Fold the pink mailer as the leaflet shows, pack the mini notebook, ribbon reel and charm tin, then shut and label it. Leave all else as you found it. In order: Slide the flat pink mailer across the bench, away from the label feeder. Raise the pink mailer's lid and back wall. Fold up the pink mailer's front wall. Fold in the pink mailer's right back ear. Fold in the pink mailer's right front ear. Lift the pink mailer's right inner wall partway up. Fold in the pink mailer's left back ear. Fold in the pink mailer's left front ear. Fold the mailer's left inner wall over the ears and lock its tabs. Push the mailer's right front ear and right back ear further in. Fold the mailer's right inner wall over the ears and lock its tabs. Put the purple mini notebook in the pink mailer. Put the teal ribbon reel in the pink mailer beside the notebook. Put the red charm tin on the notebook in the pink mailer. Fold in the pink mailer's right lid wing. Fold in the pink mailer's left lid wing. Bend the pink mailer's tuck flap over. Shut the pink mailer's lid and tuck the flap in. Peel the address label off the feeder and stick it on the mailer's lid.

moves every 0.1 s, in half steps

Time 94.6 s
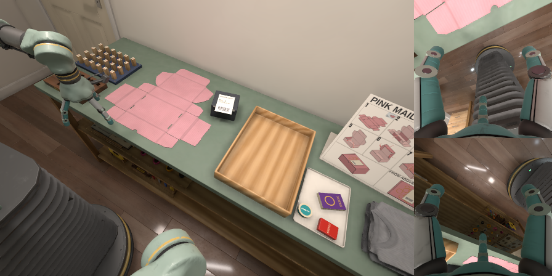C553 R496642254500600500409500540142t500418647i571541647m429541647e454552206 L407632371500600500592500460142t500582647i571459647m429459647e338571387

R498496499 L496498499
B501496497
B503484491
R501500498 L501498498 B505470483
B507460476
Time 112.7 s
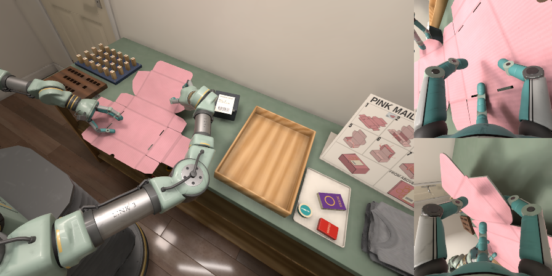C553 R485641410460558571485573433064t500461646i536521647m466520646e498611299 L415661387581558495465541416060t500539647i534480647m472479646e298612390

R465428414538410467500i497498499 Lm488502502
R454424386548400461500i496497499 Lm486502502
R444432361557402457500i494497498 Lm485502502
R438446345561408456500 Lm484502502
R433472339560420460500i493497498 Lm483503502
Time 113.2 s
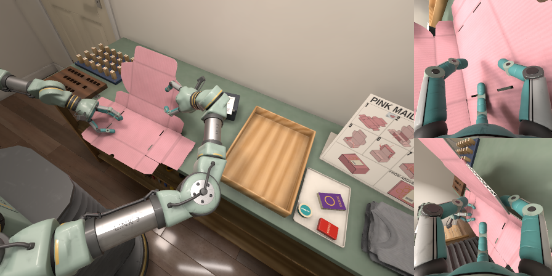C553 R476628388435552555540586467064t500461646i536521646m466520646e504609287 L415661387581558495465541416060t500539647i534480647m471479646e299612390

R431494341555432463500 Lm482503502
R435518354549444470500i494496499 Lt500502500m482503501
R445528380540458475500 Lm482503501
R477510455515482491500i496496500 Lt500503501
R515486537488510507500 Lt500503501
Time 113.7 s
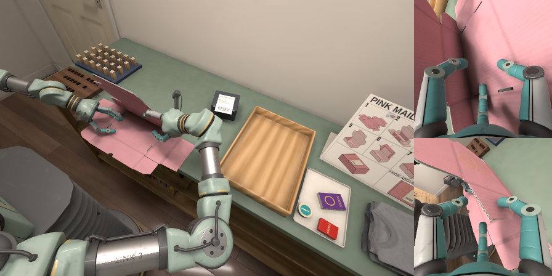C553 R465630362427550547561578512061t500461646i532519646m466520646e510614266 L416662386581558494465542416062t500538646i534480647m466481647e299612390

R551476619460538525500 Lt500504501
R569484667446556533500
R570512664454550527500i499500500
R564534639i500501500 Lt500505501
R558552610488516507500i501502501
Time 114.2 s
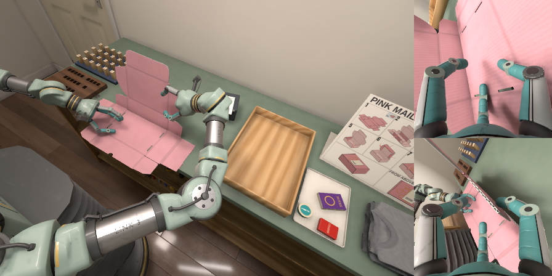C553 R475628386431551551547586478060t500461646i531517646m466520646e503609290 L416662387582558494465542416062t500538646i534480647m466481647e299612390

R546558585 Lm486501500
R535554563i502502500 L494510500
R521540539 L471484515498488506500t500505502
L441454534497476510500m486500500
L401446563498464514500t500504501
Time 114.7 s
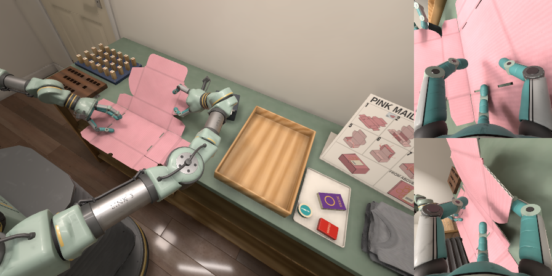C553 R483638401432551552544586473062t500461646i533519646m466520646e493609306 L414661388581559496467541415066t500541647i534480647m463482647e296611389

L371456582498456514500t500499499m495499500
L369496581498454514500t500497499m509499500
R497496495 L388534570499458512500t500497499m512499500
R493488488 L428552545500470508500m510500500
R487476478 L462550525
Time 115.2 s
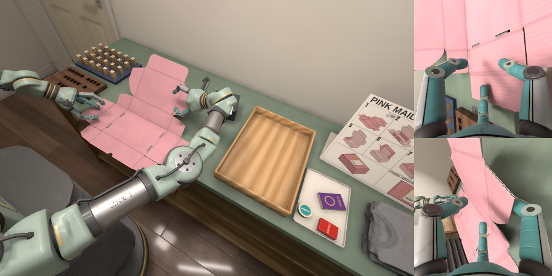C553 R483639401432552553544586473062t500461646i534520646m466520646e493609306 L390660404573566518489537408065t500540647i534480647m463480647e279607382

R477456455 L485532509499492502500t500499500m503500500
R464440433
R451434411504496499500
R438446382517480490500i500500501 Lt500502501
R427464354532462480500 Lt500503501
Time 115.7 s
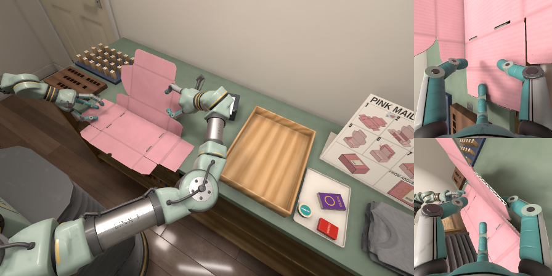C553 R478630391432551553545586475063t500461646i534520646m466520646e503609289 L389662404573566520493536407061t500537646i534480647m467479647e278608381

R422494334543450472500 Lm498502500
R419522331548446469500 Lt500504501m498503500
R425548346547450471500i498499499 Lm497503500
R435562369542456476500i497499499 Lt500505501
R449566397529468483500i497499499 Lt500505502m496502500
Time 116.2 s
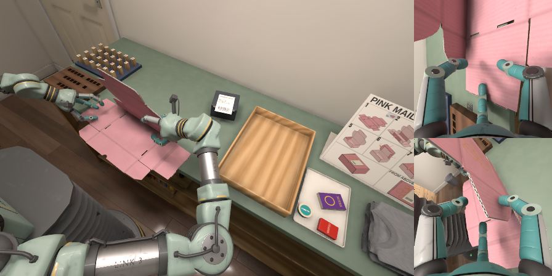C553 R463633357426550546563575519063t500461646i536519647m466520646e510616262 L389662405573566520493536407060t500537646i534480647m468480646e278608381

R458562423520480489500 Lt500506502
R469550444510488494500i496500499 Lm495502501
R477538463 Lt500507502
R485524477i496501500 Lm495502501
Lt500507502m494501501
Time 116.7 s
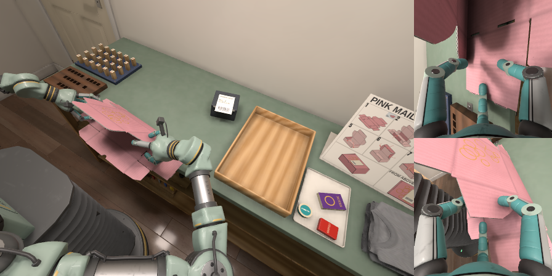C553 R457643346425550543564570532062t500461646i535519646m466520646e509620251 L388662405573566520493536407060t500538646i534480647m468481646e278608381

Lt500507502
hold
Ri497502500 Lt500508502m493501501
hold
Lm493500501
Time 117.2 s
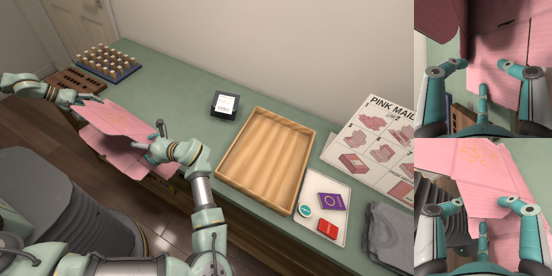C553 R456643345425550543564570532062t500461646i533519647m466520646e509620251 L388662405573566520492536407061t500538647i534480647m467481646e278608381

Lt500509501
R499500504i498501500 Lm492500501
R501502504i499501500
Lm492499501
R499500504 Lt500509502
Lm491498501
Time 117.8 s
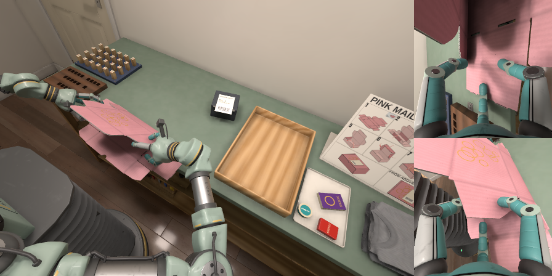C553 R457644346425550543564570532062t500461646i533520647m466520646e509620251 L389662405572566520493537407061t500539646i534480647m467482646e278608381

R498498501i500501500
hold
Lt500510502m491498501
R503498497
R518498486i500501499 Lm490497501
R536494474495504503500
R547486465482516512500i500501500
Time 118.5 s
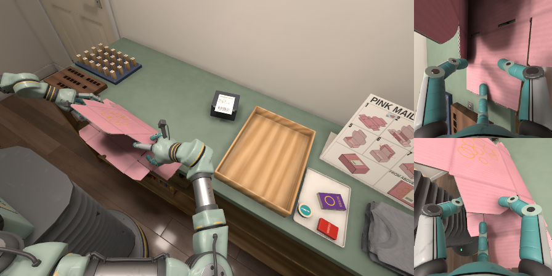C553 R459644344425550543564570531063t500461646i535520646m466520646e509619249 L388662405573566520492537407062t500539647i534480647m466481646e278608381

R549478457467530524500 L499510498501498504500
R541470449451544537500i499500500 L503484495497494510500t500510501
R523466444438556546500 L516454488491486518500m491497501e538466527
R493468442430564554500i499499500 L538422475479474532500e584436551
R463476445425568557500i500499500 L560404462470462544500t500498499i496502499m503501499e636408571
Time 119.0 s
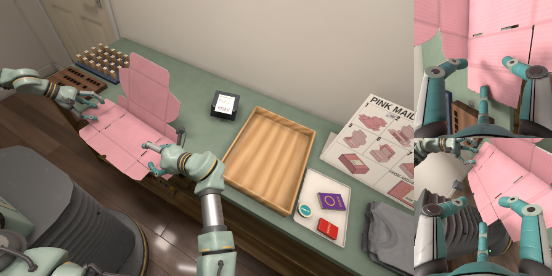C553 R466639335427547549548587488063t500461646i534521646m466520646e510613236 L390657404566573521496531405074t500548648i534480647m458478647e283604384

R444486454424568559500e494460438 L581412451462452556500t500482496i484510495m521510495
R436494467425568557500e496462460 L595430447461446562500t500470492i471517488m535518488
R435502479427566555500 L602458451461446562500t500499500i505497501m501499500
R435508487430562552500 L604486453461448560500t500507503i514492505m490494504
R436516491435560551500 L598514460465452555500t500513504i519489506m484490506
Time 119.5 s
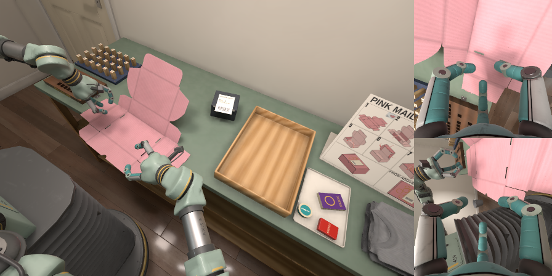C553 R455638329434548557498575434063t500461646i534520646m466520646e509606227 L408646395526596514522508403048t500535646i526485645m473485645e323586396

R436520493440556548500 L585542469469460546500
R436528498443552545500 L570564479476468537500
R432534499449546538500 L546576490483478524500
R430542500456538532500 L528580495
R428546499471524523500 L513568497
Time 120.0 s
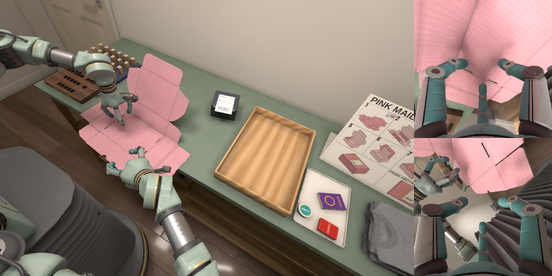C553 R444644328439552560458543420063t500461646i534520646m466520646e510608231 L420656391501600501540500408062t500540647i534480647m467480647e350589393

R430550500483512516500 L505554497
R435552503 L501540498
R442552507 L498532499
R449552513500502500500 L498522499
R459550520501506498500
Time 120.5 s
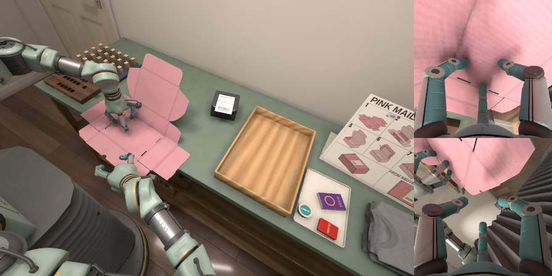C553 R431655329439552559449531420063t500461646i534520646m466520646e509618239 L422665391500600500541500409063t500539647i534480646m466480646e352594393

R475548531502514501500
R489546541503524505500 Lm500501500
R501534550502530507500
R505516557500532506500 L496520499i501501501m500501501
R504492549499526504500
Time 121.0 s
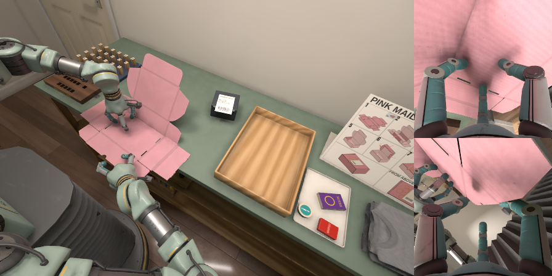C553 R429663337447550568437530428063t500461646i534520646m466520646e505632244 L422665391500600500541500409063t500539646i534480646m466480646e352594393

R499472535499518504500
R499456518500510508500e501494519
R503446513499504510500
R509438515
R511436520499500502500i496497500
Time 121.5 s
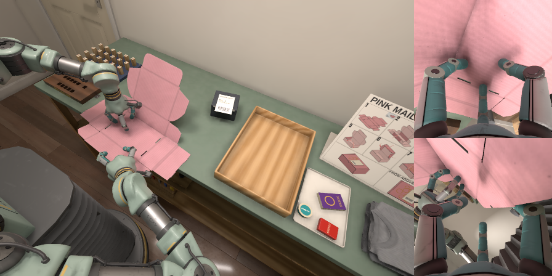C553 R429656342450548572430526433067t500461646i540523647m466520646e505632248 L422665391500600500541500409063t500540646i533480646m465480646e352594393

R514436526500500494500i493495499 Li502501502
R516440533504500486500i489494499 Lm501500502
R518446540505494481500i487492498
R521456545508488479500i486491498 Lt500499500i503501501
R526468550508482479500i486490498
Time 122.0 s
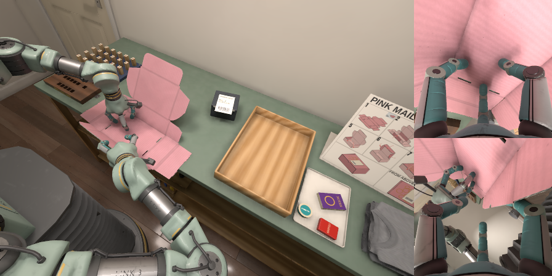C553 R433646348452551571434532432067t500461646i539524647m466520646e508625255 L422665391500600501542501409062t500540647i533480647m466481646e353594393

R529480555508478479500i487490497e510458542
R531492556505478483500i488490497e508460539 Li503501501
R531502554504478486500i491490497
R530510549501480490500i494491498 Li503501501m500498501
R527516546502482492500i496491499
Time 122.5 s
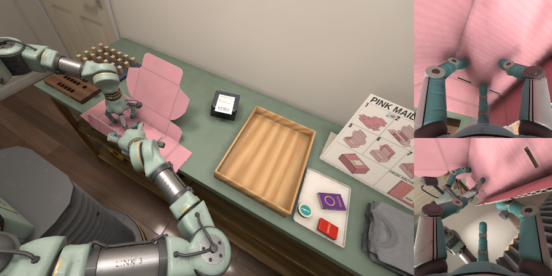C553 R439645358447555565448540425058t500461646i527519645m466520646e509619262 L422665391500600501542501409062t500540647i534480647m466481646e353593393

R523520537502488494500i501493500
R517522529501492496500i504494501
R511516520i506495501
Ri508496501 Lm500497502
Ri509498501
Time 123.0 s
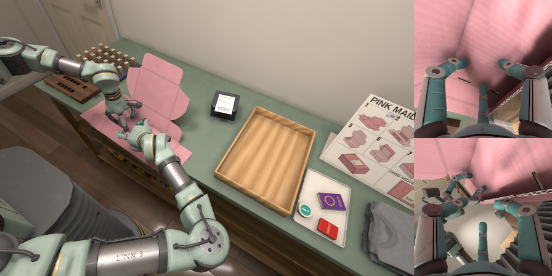C553 R442648363445555562453541422057t500461646i526516645m466520646e508619265 L422665391500600501542501409062t500539646i534480647m466481646e353594393

Ri510499501 Li503501501
Ri510500502
Ri511501502 Lm499496502
R501502498i512501502
R495492486500502500500i513502502
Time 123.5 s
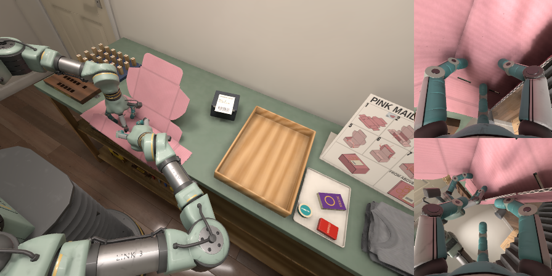C553 R442648363445555562454542422058t500461646i529516646m466520646e508619266 L422665391500600501542501409062t500539646i534480647m467481647e353593393

R489480470499506504500i513503501
R478478449498514508500i512504501 Lt500499501
R464484433498524514500i509503500 Lm498495502
R457504422494530521500i506503500
R458518416493530525500i503502500 Lm498495501
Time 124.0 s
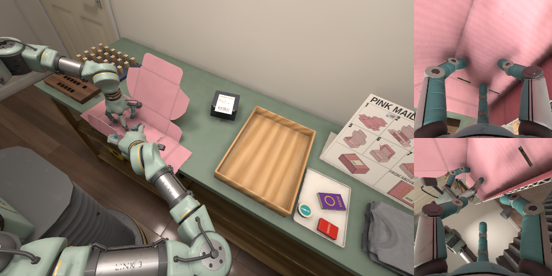C553 R438645353449553568443538427067t500461646i541520647m466520646e509620258 L422665391500600501542501409062t500538647i535480647m467481647e353593393

R486510403500510515500i499501500e501496401 Lt500501500
R519490391507488498500i494500500 Li502502500
R548474403514472485500i493499500
R565470426516466479500 Lm498495501
R573472451518466478500i497499500
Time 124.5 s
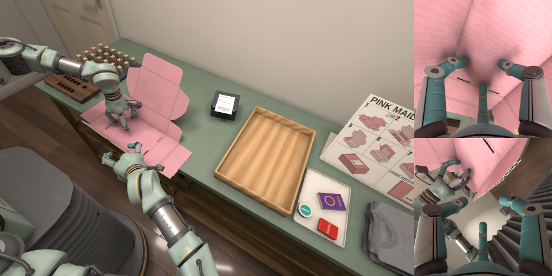C553 R441644335445550567447540426064t500461646i536520647m466520646e510612236 L422665391500600501542500409062t500538647i536480646m466480646e353594393

R580476472518466478500 Lt500502500i500501500m497496501
R587480486520464478500 Li500501501m497496502
R592482497521462477500
R600486514523458477500 Li499501501
R614494537523456475500 Lt500502501i499500501m497495502
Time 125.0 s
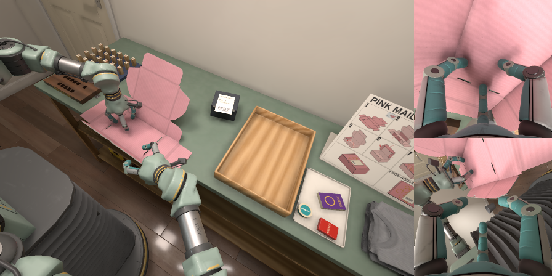C553 R459641331438552559473556422063t500461646i535520647m466520646e509606228 L422665391500600501542501409063t500539646i536481646m466481646e353594393

R620506563528456474500
R615522582534456474500
R603534596540454473500 Lt500503501i498500501
R591542603547448471500
R577544607553444471500
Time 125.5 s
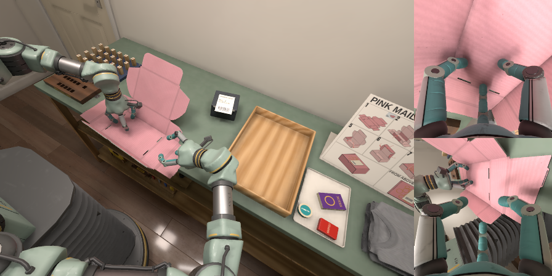C553 R481646346430551550507575434063t500461646i535520647m466520646e511614248 L422665391500600501541501409063t500539647i535481647m466481646e353594393

R561546612558442470500
R537546609556444469500 Li498500501m497494502
R508544603553450471500
R476536589541460478500 Lt500503500
R450528570
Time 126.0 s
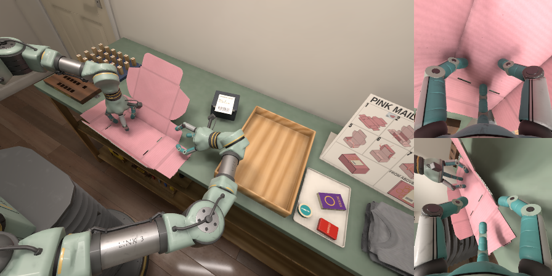C553 R487655367422548541540588473063t500461646i535520647m466520646e505619279 L422665391500600501541501409063t500539647i535481647m465481646e353594393

R441510534512492493500 Li498499500
R444488493506508502500
R447466465505516505500
R442454454502518509500 Li497499501
R429452463502516507500 Lt500501501
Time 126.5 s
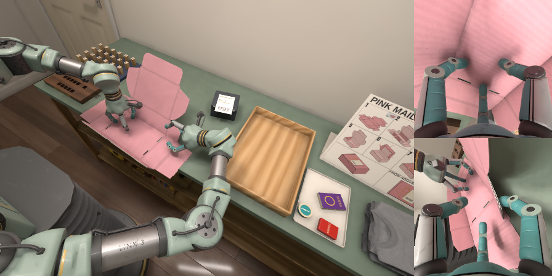C553 R477653367423546545540589478064t500461646i535521647m466520646e506623272 L422665391500600501542501409064t500540646i535480647m465480646e353593393

R415458477501512504500 Li497499501m498494502
R405470498501510502500i498498499
R403486514501508502500
R408504527499512502500i498497499
R417520538500520500500
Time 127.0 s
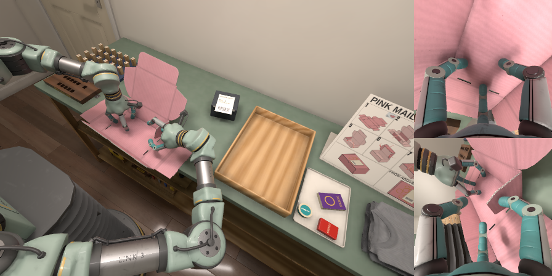C553 R460648367426544551536590475063t500461646i534520646m466520646e507625266 L422665391500600501541501409064t500540647i534480647m465480647e353594393

R430532546500532500500 Li497499500
R443536549500544500500 Lt500501500m499494502
R457534544500546500500i500499501
R469526537501536502500
R479516525i501500501 Li497499500
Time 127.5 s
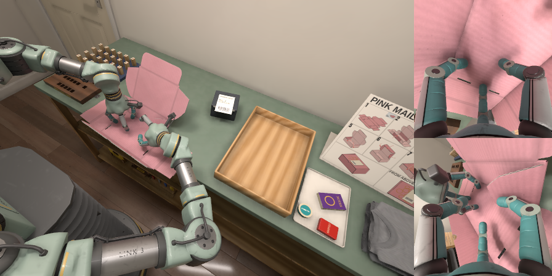C553 R450655376442545568530589466061t500461646i533518646m466520646e505629269 L422665391500600501542501409064t500540647i534480647m465480647e353594393

R488508513501510502500i501501500 Lt500500501
R501496496500494500500
R516480477498476499500i501502500
R529464460498460499500 Lt500500499m499495502
R551454447500454500500i502502501 Lt500500499
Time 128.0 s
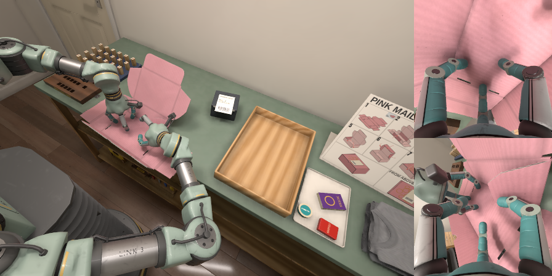C553 R451654374438545564531589468062t500461646i533519646m466520646e505628269 L422665391500600500542500409063t500540647i534480647m466480647e353594393

R572448438501458502500 Li498500500
R584458425492482514500
R583472412476512529500
R569488396458542543500i500500499
R553494388442560553500
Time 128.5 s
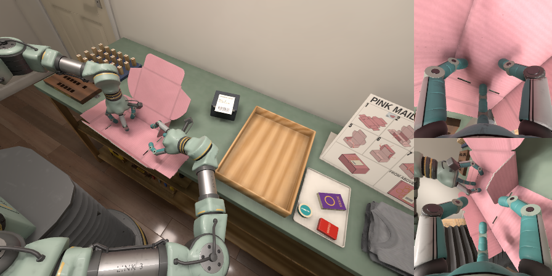C553 R466648359428542555522589461063t500461646i535520647m466520646e508623256 L422665391499600501542501409063t500540646i534480646m466480647e353593393

R527498381435570559500 Lm499495501
R505500379431576564500
R482502390432574563500
R462506401436572562500 Lt500500501
R448508424444562554500
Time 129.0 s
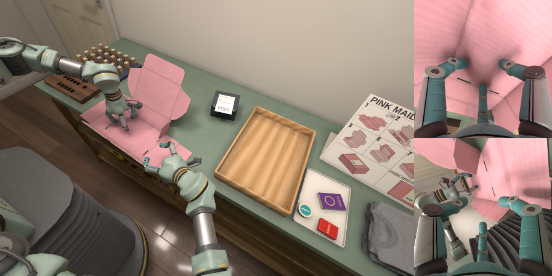C553 R468648337442544569462560430063t500461646i534520646m466520646e508611227 L422665391500600501542501409063t500540646i534480646m466480646e353594393

R437512448456550542500
R433512472464538534500
R430512498475526524500
R432512523485516517500
R453500543 Lm499495502
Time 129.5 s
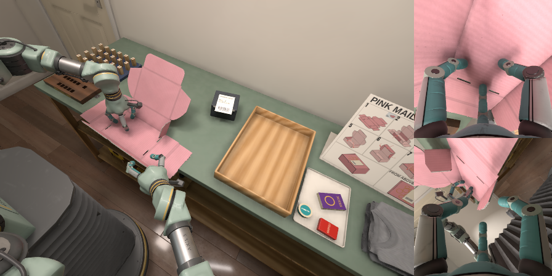C553 R457652331450548572433532433063t500461646i534520646m466520646e508608224 L422665391500600500542500409063t500539647i534480646m466480646e353594393

R489484555499502504500
R514466564499498502500e512508555 Li498501500
R523458570502496501500e511506561
R508458579502490501500e512508578
R488464584502484501500
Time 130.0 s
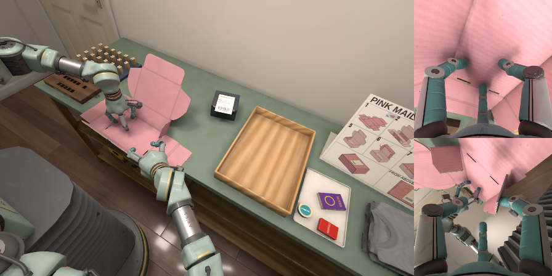C553 R457647343449547571433530432064t500461646i536521646m466520646e510611236 L422665391500600500542500409063t500539647i534480646m466480646e353594393

R467476584501476502500i497498500 Li498501501
R450492580501468502500
R438508568501460502500i496498500
R432522554502452501500i497498500
R434530538502446501500 Lm498495502
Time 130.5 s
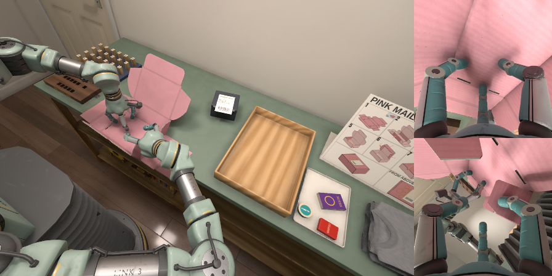C553 R448646358433547558450530419062t500461646i534520646m466520646e510618257 L422665391500600501542501409063t500539647i534480647m466480647e353594393

R438534523502442501500
R447530511501448502500
R456526501501462502500
R471518499
R484508498500490500500i501501501
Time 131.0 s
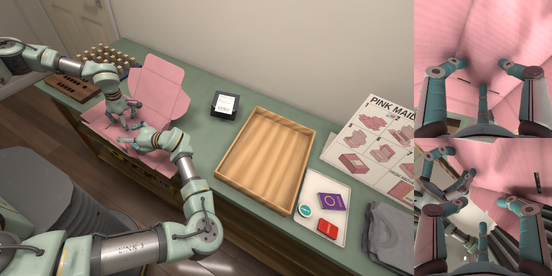C553 R438651360419545536476530408061t500461646i532518646m466520646e506624271 L422665391500600501542501409063t500540647i534480647m466480647e353593393

R508490500501512498500
R535470499501540498500 Li498501500
R564456486501562498500i501501500
R582448464498572499500i501501500
R573456459500560500500
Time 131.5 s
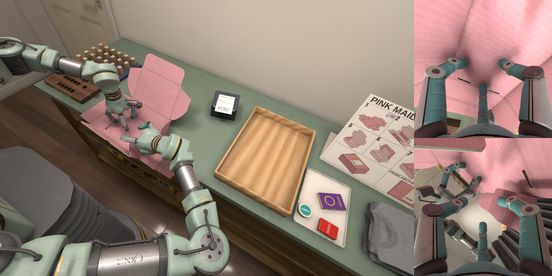C553 R446647358430547554455531416062t500461646i534519647m466520646e509619260 L422665391500600501542501409063t500540647i534480647m466480647e353593393

R547470471
R520484487
Li498501500
hold
hold
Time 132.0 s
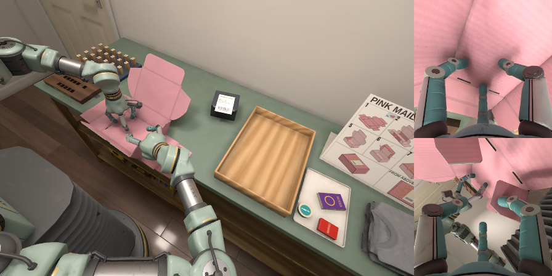C553 R452644355440546565442531424062t500461646i534520647m466520646e511615250 L422665391500600500542501409063t500540647i534480647m466480647e353594393

R499498496500502500500t500499500 Lt500500499
R513498473501504498500t500491500i508505499m492505500
R533496445503508495500t500483500i514508499m485509500
R548500420504512493500
R556506405506514491500 Lt500500501
